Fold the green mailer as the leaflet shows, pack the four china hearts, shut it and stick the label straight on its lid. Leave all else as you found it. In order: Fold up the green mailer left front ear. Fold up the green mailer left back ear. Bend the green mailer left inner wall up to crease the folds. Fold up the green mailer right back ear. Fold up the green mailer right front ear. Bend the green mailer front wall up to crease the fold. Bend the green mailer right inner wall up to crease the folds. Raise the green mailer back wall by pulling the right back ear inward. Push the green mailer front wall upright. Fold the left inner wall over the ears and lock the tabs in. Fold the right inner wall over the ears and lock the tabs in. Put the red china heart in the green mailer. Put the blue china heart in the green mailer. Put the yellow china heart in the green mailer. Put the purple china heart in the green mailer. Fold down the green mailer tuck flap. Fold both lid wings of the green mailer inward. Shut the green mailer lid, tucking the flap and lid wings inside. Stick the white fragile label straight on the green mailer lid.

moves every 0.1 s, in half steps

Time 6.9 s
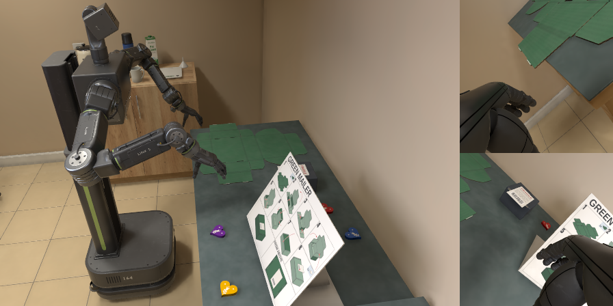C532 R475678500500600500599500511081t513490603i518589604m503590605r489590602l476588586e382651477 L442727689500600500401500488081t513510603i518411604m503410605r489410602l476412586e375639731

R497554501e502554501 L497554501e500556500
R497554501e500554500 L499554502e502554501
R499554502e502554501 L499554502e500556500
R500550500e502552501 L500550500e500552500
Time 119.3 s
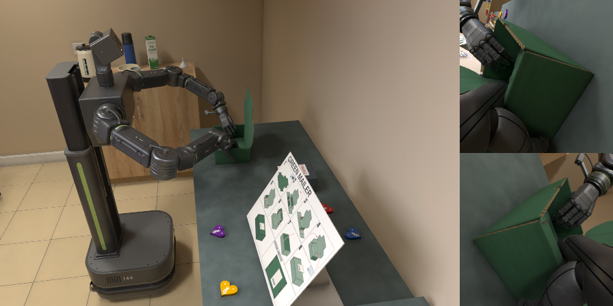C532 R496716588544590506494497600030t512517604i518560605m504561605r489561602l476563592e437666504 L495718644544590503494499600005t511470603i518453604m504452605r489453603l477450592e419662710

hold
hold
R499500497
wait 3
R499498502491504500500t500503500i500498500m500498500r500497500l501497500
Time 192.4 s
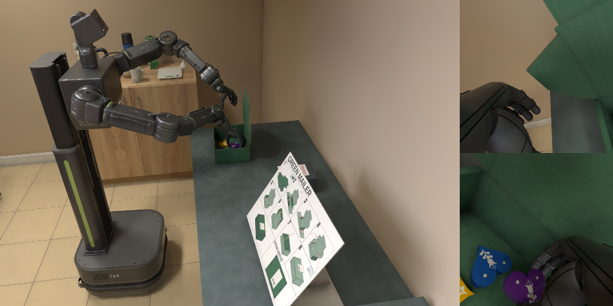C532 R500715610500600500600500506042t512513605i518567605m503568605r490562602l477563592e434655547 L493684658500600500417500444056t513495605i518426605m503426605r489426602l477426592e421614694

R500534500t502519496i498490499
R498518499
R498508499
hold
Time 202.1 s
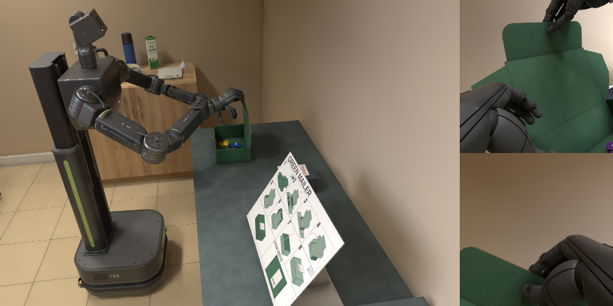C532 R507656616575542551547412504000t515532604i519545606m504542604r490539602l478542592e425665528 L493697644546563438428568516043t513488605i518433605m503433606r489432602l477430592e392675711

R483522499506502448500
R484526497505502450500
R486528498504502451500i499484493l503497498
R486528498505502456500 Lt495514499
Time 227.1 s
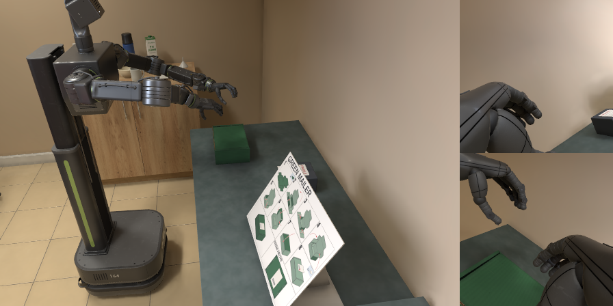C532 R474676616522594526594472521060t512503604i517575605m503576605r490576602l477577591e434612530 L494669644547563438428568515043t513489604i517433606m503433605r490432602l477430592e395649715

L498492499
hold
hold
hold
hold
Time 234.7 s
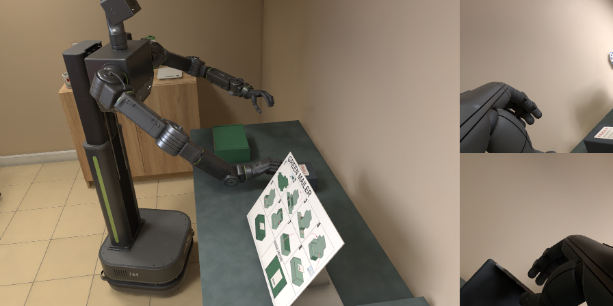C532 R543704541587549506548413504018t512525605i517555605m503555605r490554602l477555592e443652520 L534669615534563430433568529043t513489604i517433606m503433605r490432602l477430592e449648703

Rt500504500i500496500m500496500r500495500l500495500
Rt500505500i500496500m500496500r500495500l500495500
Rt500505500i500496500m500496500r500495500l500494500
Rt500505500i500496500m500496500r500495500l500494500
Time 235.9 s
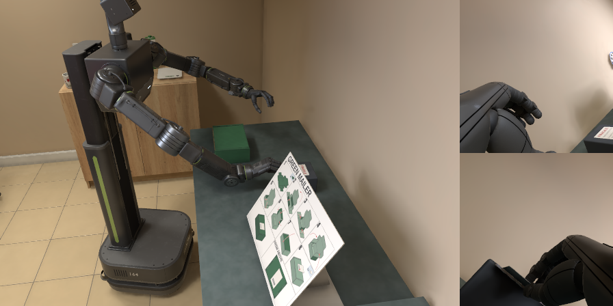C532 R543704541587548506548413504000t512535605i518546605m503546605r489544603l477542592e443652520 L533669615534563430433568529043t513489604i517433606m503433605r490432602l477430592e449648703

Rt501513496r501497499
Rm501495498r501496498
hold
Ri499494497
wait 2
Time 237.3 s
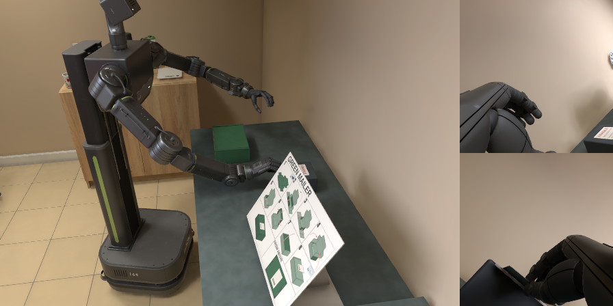C532 R543704542587548506548413504000t512536605i518545605m504546606r490544602l477542592e436660519 L533668615534563430433568529043t513489604i517433606m503433605r490432602l477430592e449648703

Rt502512495m500495497r500497499e470542517
Re474536519
hold
hold
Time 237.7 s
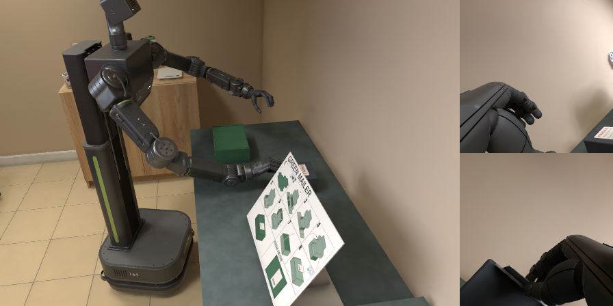C532 R543704542587548506548413504000t512536605i518545605m503546605r489544602l477542592e432666521 L534669615534563430432568529043t513489604i517433606m503433605r490432602l477430592e449648703

hold
hold
hold
R498492499 L486494507511510500500t500495500i500505499m500505500r500505500l500504500
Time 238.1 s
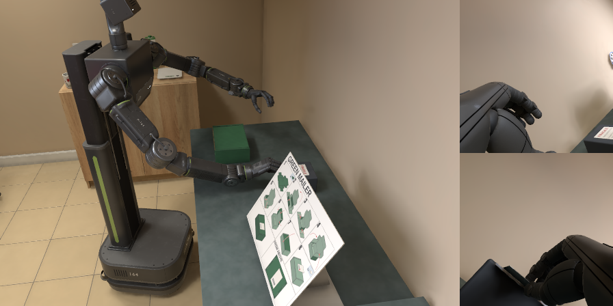C532 R543704542587548506548412504000t512536605i518545605m503546605r489544603l477542592e431667521 L534669615534563430433568529043t513489604i517433606m503433605r490432602l477430592e449648703

R498484499 L474492514521520503500
R496472498 L465490524530530502500i500505500m500505500r500505500l500504500
R496462500 L460494526532532506500t500496500i500504500m500505500r500506500l500504500
R496444500 L460498526535534505500i500504500m500505500r500506500l500504500
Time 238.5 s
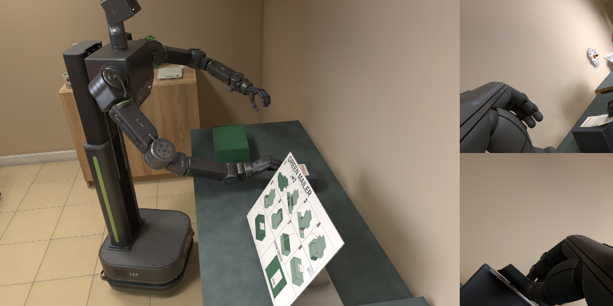C532 R543701542587549506549413504000t513536604i518545605m503545605r489543602l477542592e430666519 L529668618524572435437562546032t513484604i517439605m503439605r490438603l477435592e451637708

R496426498 L460502526535532505500t500497500i500505500m500505500r500506500l500505500
R498404499 L460508526535532505500t500497500m500505500r500506500l500505500
R494392504501500498500 L462512527535532505500t500497500i500504500m500505500r500506500l500505500
R468406532499500487500e465516484 L461518524534534507500t500497500i500504500m500505500r500506500l500505500
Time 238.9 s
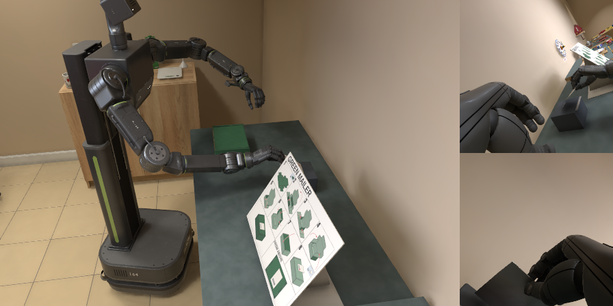C532 R543687542587549506549413503000t513537604i518546605m503545605r490541601l477542592e426666513 L522670622512584447446550568023t513480604i517444605m503446605r490446603l477441592e453625710

R438432564499498473500 L461522524534534507500t499497500i500504500m500505500r500506500l500505500
R414458588499498469500 L461528524534534507500t499497500i500504500m500505500r500506499l500505500
R406470600499498469500 L461530524535532505500t500496500i500505500m500505500r500506499l500506500
R407476605499500473500 L460536521533532504500t500496500i500505500m500505500r500506500l500506500
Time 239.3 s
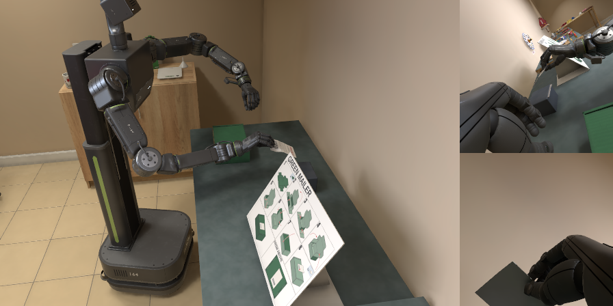C532 R533678554593536506536407505000t513537604i518546605m503545605r490541601l477542592e419671514 L516674627500593463459533585013t512477604i517449605m503452605r490453602l477448592e454620710

R408480608498500479500 L460540521533532504500t500496500i500505500m500505500l500506500
R407484609497500488500t502510497 L460546521535532505500t500496500i500505500m500505500l500506500
R407488609 L459550523535532505500t500496500i500505500
R407492609498498499500 L459554523535534505500t500496500i500505500
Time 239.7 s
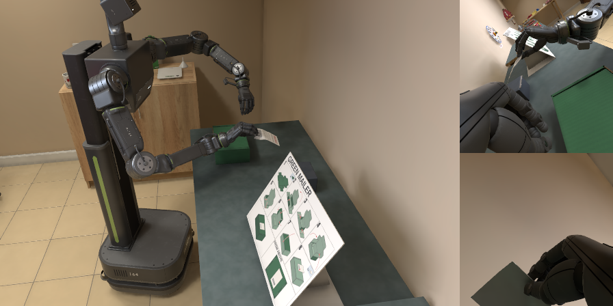C532 R518675571596529505528404506000t513537604i518546605m503545605r490541601l477542592e412678519 L509682631493598483475515596003t513472604i517455606m503458605r490457602l477455592e456618708

R409494608498498505500 L460556519533532504500t500496501
R410498607500498511500 L472540514523522504500t500496501
R408502606500498515500e461532557 L484522506513512501500t500495500
R407506605503500519500e459530563 Lt500496499i500502500m500501500
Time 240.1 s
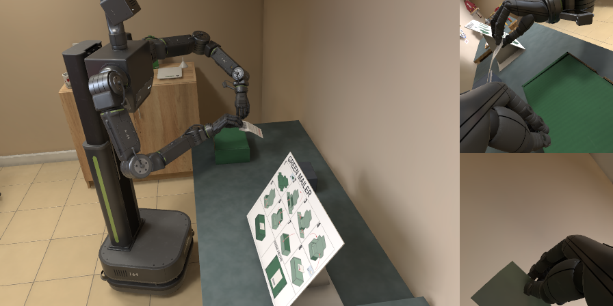C532 R503674589594533506533406507000t513537605i518546605m503545605r490541601l477542592e404684528 L504690635490599498488501599000t513468605i517458605m503458605r490458602l477456592e458618705

R406510602504500521500 Lt501491497i500505499m500502499
R406516600505500524500 Lt501486495i500508497m500503498
R410518593505500524500 Lt501494498i500503499m500501499
R435514567505500518500 Lt501496499
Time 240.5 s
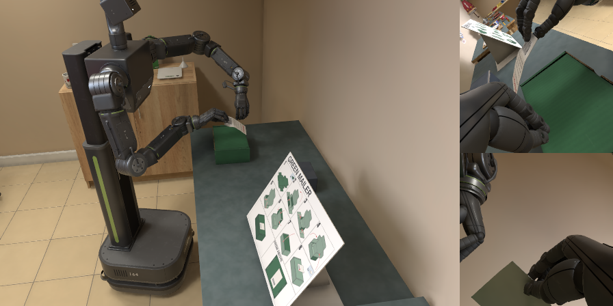C532 R488677606589545506545411505000t513537605i518546605m503545605r490541601l477542592e396689539 L504690635490599499489500599000t512464604i518458606m503459605r490458602l477456592e459618705

R462508536 Lt501497499i499503499
R487502509
hold
hold
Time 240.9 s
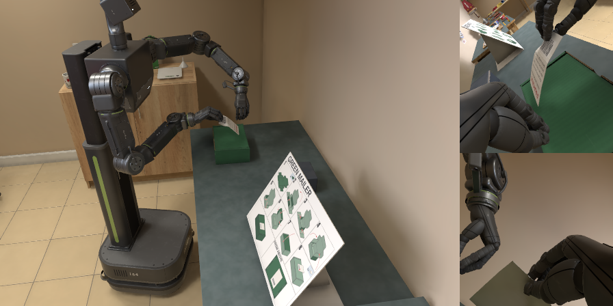C532 R483678611587549507548413504000t513537605i518546605m503545605r490541601l477542592e394689543 L504690635490599499489500599000t512465604i518458606m503459605r490458602l477456592e459618705

hold
hold
hold
hold
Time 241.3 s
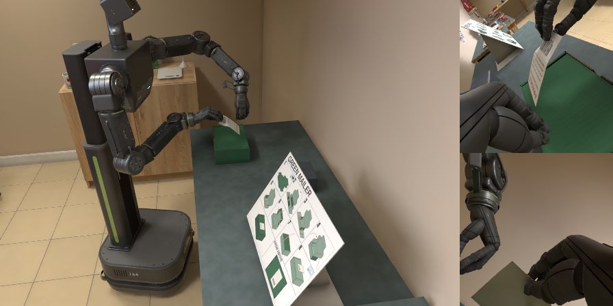C532 R483678611587548507548413504000t513537605i518546605m503545605r490541601l477542592e394689543 L504690635490599499489500599000t512465604i518458606m503459605r490458602l477456592e459618705

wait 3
Rt501510496i499493497 Lt500497498
hold
hold
R498530499499500502500 Li500502499
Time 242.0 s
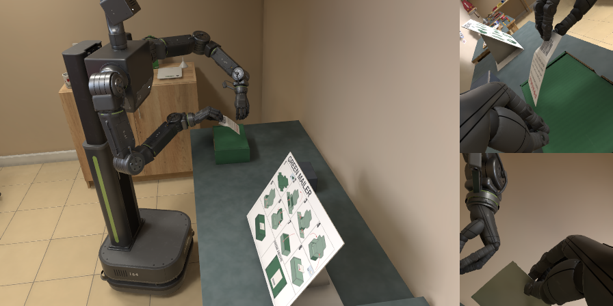C532 R484678610587548507548413504000t513537604i517546605m503545605r490541601l477542592e394689543 L504690635490599499489500599000t512466604i518458605m503459605r490458602l477456592e459618705

R498558499500498504500 Lt501496499
R498574499499498506500
R498570499500500511500
R498558499500500511500 Lt501495499
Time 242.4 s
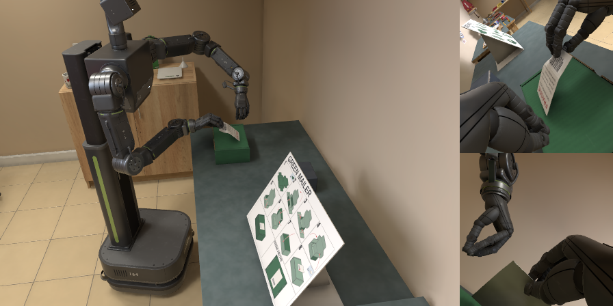C532 R484688611586551507551414504000t513537604i517546605m503545605r490541601l477542592e393690543 L504690635490599499489500599000t512467604i518460605m503459605r490458602l477456592e459618705

R498544499499500513500
R498528499e503500497
hold
Lt501496498
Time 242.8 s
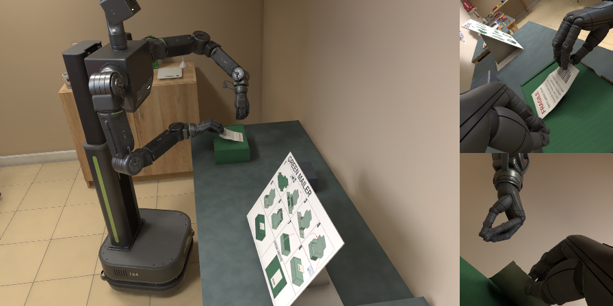C532 R484695611583556507555417505000t513537604i517546605m503545605r490541601l477542592e393690543 L504690635490599499489500599000t512467604i518460605m503459605r490458602l477456592e459618705

hold
hold
hold
R499498497500498500500 L497514459
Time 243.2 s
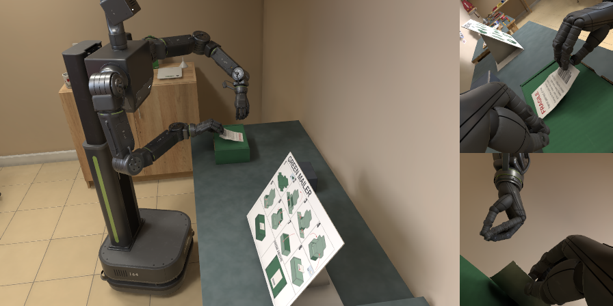C532 R484695611583556507556417505000t513537604i517546605m503545605r490541601l477542592e393690543 L504690635490599499489500599000t512467604i518460605m503459604r490458602l477456592e459618705

Rt500509497 L495528423
R499498497500496500500 L496528421i500499500
R499500497500494500500 L496520446t500496499
R496506498501496503500 L496524450500498500500
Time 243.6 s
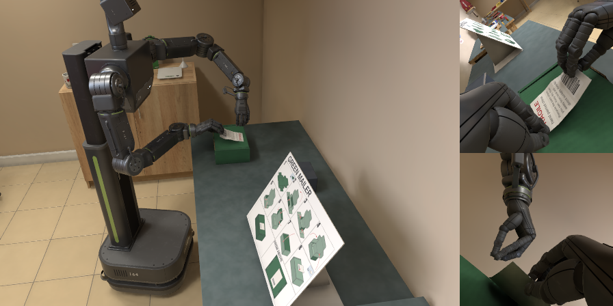C532 R484695610582556508556417506000t512537605i517546605m503545605r490541601l477542592e393689542 L504694624489599499489500599000t512467604i518460605m503459604r490458602l477456592e463620698

R496510500 L496536437
R498510499 L497542433
R499506497499500502500 L498538446
L498528471
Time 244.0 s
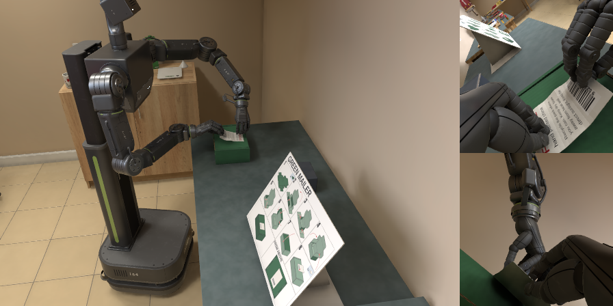C532 R484696611582557509557418506000t512537605i517546605m503545605r490541601l477542592e393689541 L504699616489599499488500599000t512467604i518460605m503459604r490458602l477456592e467623691

L497518488
hold
L496506500t501493498i500501500
Lt502486495i500505498m500501500
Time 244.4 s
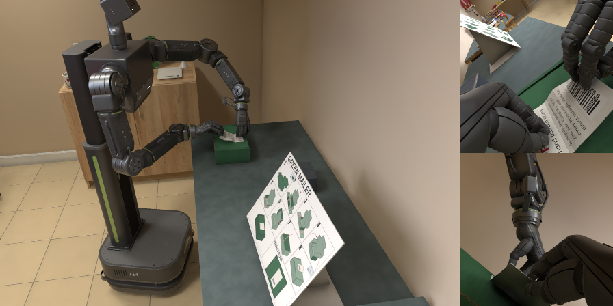C532 R483696611581557509557418507000t512536605i517545605m503545605r490541601l477542592e393689541 L504702614490599499488500599000t512467604i518460605m503460604r490458602l477456592e468624689

Lt503482493i499507497m500503499
Li499508496
L497504501
Rt500505498i500497499m500497499 Lt503485494i498509496
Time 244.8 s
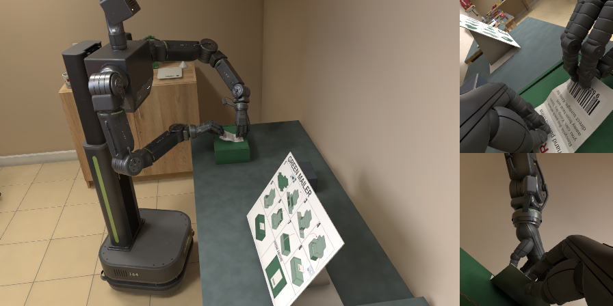C532 R483696611581557509557418507000t512536605i517545605m503545605r490541601l477542592e393689541 L504702613490599499488500599000t512463603i519459605m503461603r490458602l477456592e468624689

Rt500501500i500499500m500499500
Rt500499500i500501500m500501500r500501500l500501500
Rt500498500i500502500m500502500r500502500l500502500
Rt500498500i500503500m500503500r500503500l500503500 Lt503486494
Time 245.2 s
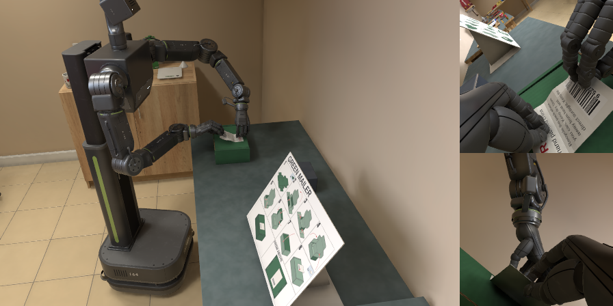C532 R483696611581557509557418507000t512535605i517546605m503546605r490542601l477543592e393689541 L504702613490599499488500599000t512462603i518458605m503461604r490458602l477456592e468624689

Rt500497500i500503500m500503500r500504500l500504500 Lt501494497i499505498m500500501
Rt500488499i500509500m500508500r500510500l500510500 Lt501500499i500502499m500498501
Rt500485499i500510501m500509500l500513500
Rt500486498i500507500m500506500r500509501
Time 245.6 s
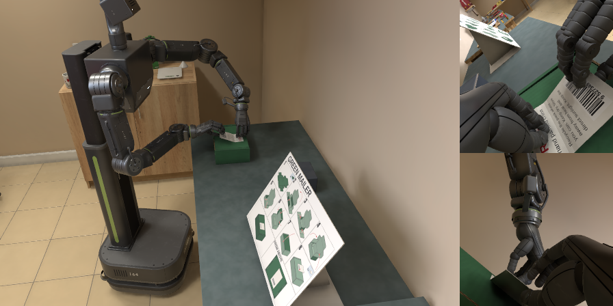C532 R484696610581557509557418507017t513525605i517555605m503554605r490551601l477553592e393689541 L504702613490599499488500599000t512465603i518458605m503461603r490458602l477456592e468624689

Rt500491498i500501500r500506501l500506500 Lt500498499
Ri500499500
hold
Rt500499500
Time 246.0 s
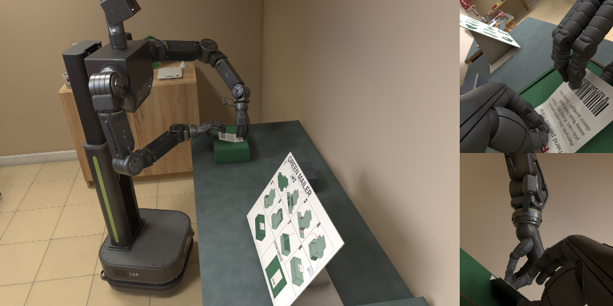C532 R484696611581557509557418507027t513517603i517556605m503556605r490557602l477559592e393689541 L504702613490599499488500599000t512465603i518458605m503461603r490458602l477456592e468624689

Rt500501501
R490500498t500502501
R479502497t500503501
R463502494t500504501 L496504509
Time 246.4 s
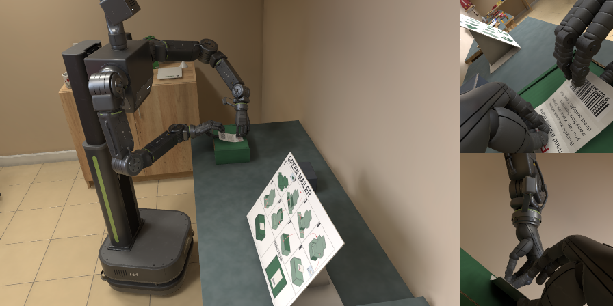C532 R483696610581557509557418507026t513518604i517556605m503556605r490557602l477559592e392689541 L504702613490599499488500599000t512465603i518458605m503461603r490458602l477456592e468624689

R444502492 L493504521
R421496491t500503500 L482504531m500499501
R396484488 L465506535
R387474488 L453506527
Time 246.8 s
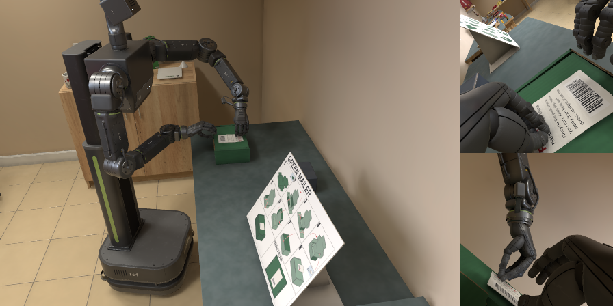C532 R471696609581558509557418507022t513522604i517556605m503556605r490557602l477559592e384689538 L502702617490599498488500599000t512465603i518458605m503460604r490458602l477456592e466624693

R396470488e437488465 L449506516
R411468488 L451506506
R422470489 L456506500
R422464489 L451506497i500501500
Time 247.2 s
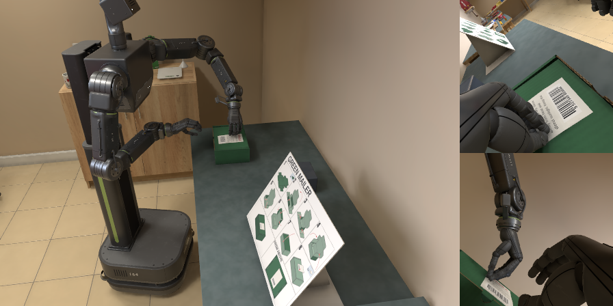C532 R455691607581558509557418507022t513522604i517556605m503556605r490557602l477559592e374687533 L495702619490600498488500599000t512465603i518458605m503460604r490458602l477456592e464622696

R415456490 L436506495
R425456490 L431504487
R450470493 L440504473
R477486496 L459504455
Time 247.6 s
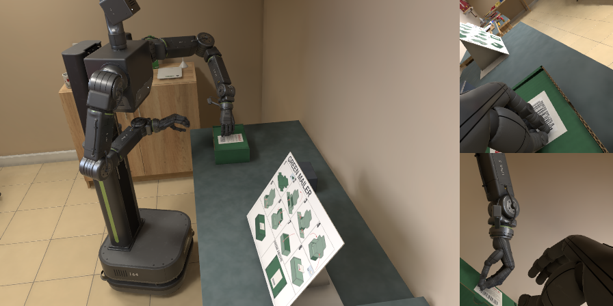C532 R443684606581558509557418507022t513522604i517556605m503556605r490557602l477559592e366685530 L485702617490600499488500599000t512465603i518458605m503460604r490459602l477456592e464618697

L481504441
L499502438
L512502448
L531502466
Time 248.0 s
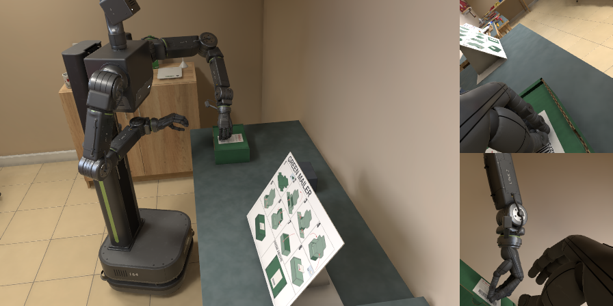C532 R443684606581557509557418507022t513522604i517556605m503556605r490557602l477559592e366685530 L484703608490599499488500599000t512466603i518459605m503461603r490460601l477456592e469617689

L550500485
L571500499
L584500507
L585502510i499502499
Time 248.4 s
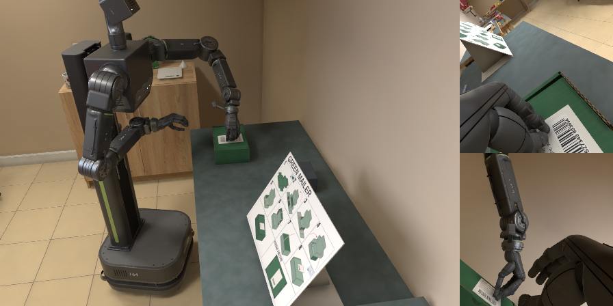C532 R443684606581557509557418507022t513522604i517556605m503556605r490557602l477559592e366685530 L494702606489599499488500599000t512466603i518458605m503461603r490459602l477456592e469622687

L576502510
L559494511
L537480515
L519474515
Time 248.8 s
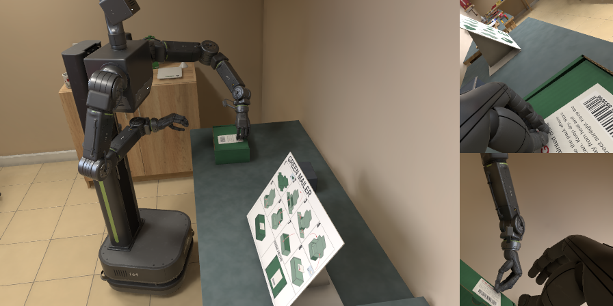C532 R443684606581557509557418507022t513522604i517556605m503556605r490557602l477559592e366685530 L505701608489599499488500599000t512466603i518458605m503460604r490458602l477456592e470625685

Lt500497500
L500486504
hold
hold
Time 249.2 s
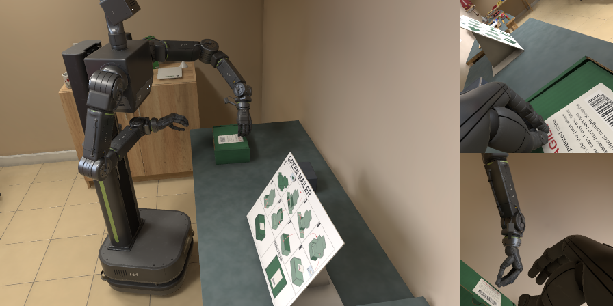C532 R443684606581557509557418507022t513522604i517556605m503556605r490557602l477559592e366685530 L506699609489599499488500599000t512465604i518458605m503459605r490458602l477456592e470624686

hold
R496480485t500497500i500503500m500503500r500503500l500503500 L480468526
R494464473t500491500i500509500m500509500r500509500l500509500 L463438549t500506501i500494502m500492502r499492501l498493502
R493464473t500486500i500514500m500514500r500511500l500513500 L464418556t500521502i501483503m499481503r499481502l497481502
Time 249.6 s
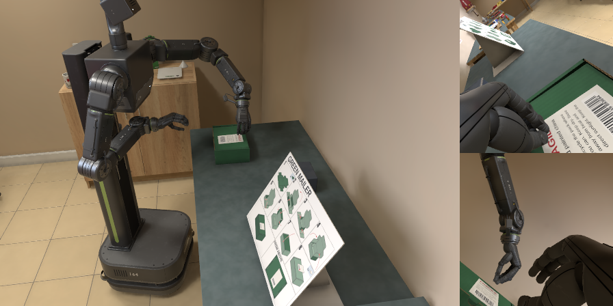C532 R443682604581558509557418507028t513519604i517560605m503560605r490560602l477562592e365684528 L504695612490599499488500599000t512466604i518456606m503457605r490456603l476454593e468621690

R494478484t500484500i500516500m500516500r500512500l500513499 L476416544t500531501i501472501m500468501r500473500l499473500
Rr500511500 L493420530t500526499i500475498m500475499r501474499l501480499
L501426522t501515499i499483497r501484498l502487498
Rl500501500 L502448514i499491498m501494499l502492498
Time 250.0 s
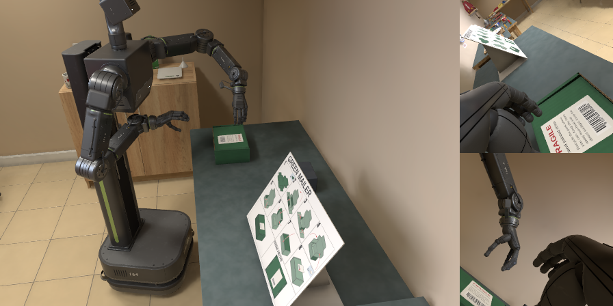C532 R442679602581557509557418507059t513504604i517575605m503575605r490574603l477575591e364683527 L501682618490599499488500599055t512495605i518428606m503427606r490426603l475428593e464613698

R498498499 L499470508
hold
Rl500501500
hold
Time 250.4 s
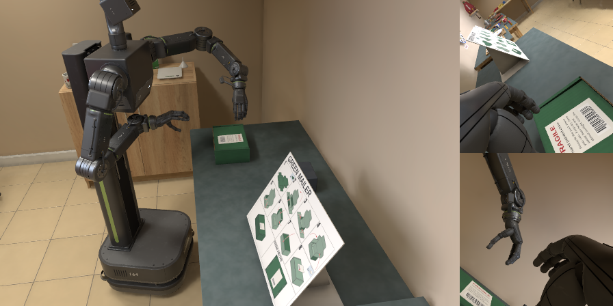C532 R442679602581557509557418507060t513503604i517575605m503576605r490575602l477575591e364683527 L501678620490599499488500599060t513498605i518424606m504425606r490424602l477423591e463612699

Rl500502500
hold
hold
hold
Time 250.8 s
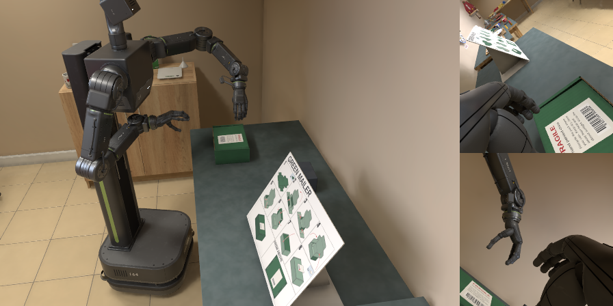C532 R442679602581557509557418507060t513503604i517575605m503576605r490575602l477576591e364683527 L501678620489599499488500599060t513498605i518424606m504425606r490424602l477422591e463612699

hold
hold
hold
hold
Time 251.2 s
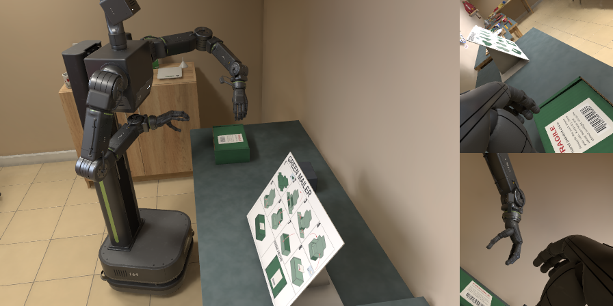C532 R442679602581557509557418507060t513503604i517575605m503576605r490575602l478576591e364683527 L501678620489599499488500599060t513498605i518424606m504425606r490424602l477422591e463612699

done
